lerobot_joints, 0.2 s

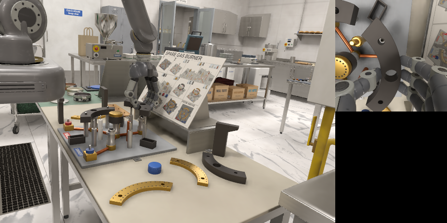R joints -29 32 -3 116 -7 34 12, 504 210 144, 4 0 -100, 100 6 4, 31, tips 0 -28 175, 30 23 178, 0 27 178, -30 23 178. Torso joints 843. Base. Camera 66 -740 405, 49 83 -27, 87 -49 8
{"j1.pos": -28.8, "j2.pos": 32.2, "j3.pos": -3.5, "j4.pos": 116.3, "j5.pos": -6.6, "j6.pos": 33.7, "j7.pos": 12.1, "grip.pos": 21, "thumb_x.pos": 0.0, "thumb_y.pos": -28.1, "thumb_z.pos": 175.3, "index_x.pos": 30.3, "index_y.pos": 23.4, "index_z.pos": 177.6, "middle_x.pos": 0.0, "middle_y.pos": 26.6, "middle_z.pos": 178.3, "ring_x.pos": -30.3, "ring_y.pos": 23.3, "ring_z.pos": 177.8, "t1.pos": 843.0, "forward.pos": 0.0, "left.pos": 0.0, "turn_left.pos": 0.0}

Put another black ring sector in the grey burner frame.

{"j1.pos": -28.8, "j2.pos": 31.9, "j3.pos": -3.5, "j4.pos": 116.4, "j5.pos": -6.7, "j6.pos": 34.1, "j7.pos": 12.0, "grip.pos": 11, "thumb_x.pos": 0.0, "thumb_y.pos": 2.3, "thumb_z.pos": 161.6, "index_x.pos": 30.3, "index_y.pos": 8.0, "index_z.pos": 172.5, "middle_x.pos": 0.0, "middle_y.pos": 7.2, "middle_z.pos": 172.4, "ring_x.pos": -30.3, "ring_y.pos": 7.5, "ring_z.pos": 172.5, "t1.pos": 843.2, "forward.pos": 0.0, "left.pos": 0.1, "turn_left.pos": 0.0}
